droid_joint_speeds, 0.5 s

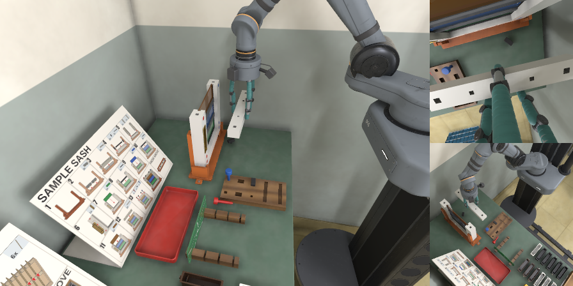R joints 46 -34 31 110 -12 45 -48, 510 -190 972, 0 0 -100, 41 -91 0, 57. Torso joints 823. Base. Camera 478 600 1468, 14 -76 -64, -99 -15 -3

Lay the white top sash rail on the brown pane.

[-0.29, 0.29, 0.05, -0.97, -0.33, 1.11, -0.41, 0.63, 0.000, 0.000, 0.000, 0.000]
